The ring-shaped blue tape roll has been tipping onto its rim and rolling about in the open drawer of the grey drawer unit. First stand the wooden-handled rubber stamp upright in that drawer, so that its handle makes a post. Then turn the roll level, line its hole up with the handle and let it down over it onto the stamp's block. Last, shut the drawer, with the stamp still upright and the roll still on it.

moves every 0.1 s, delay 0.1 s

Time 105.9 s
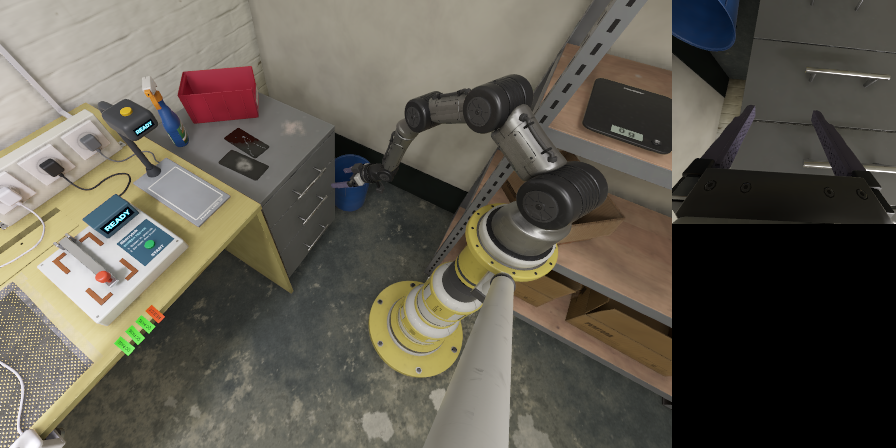C559 R505718436436564542446500416080e555608392

hold
hold
hold
hold
hold
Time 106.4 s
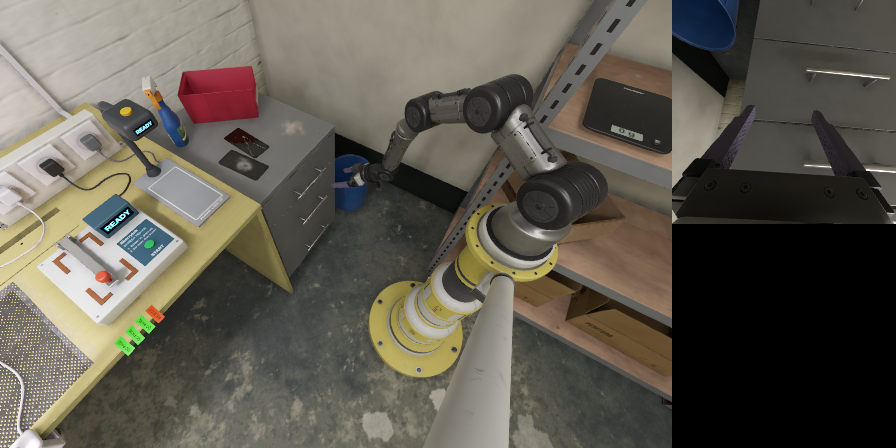C559 R505718436436564542446500416080e555608392

done
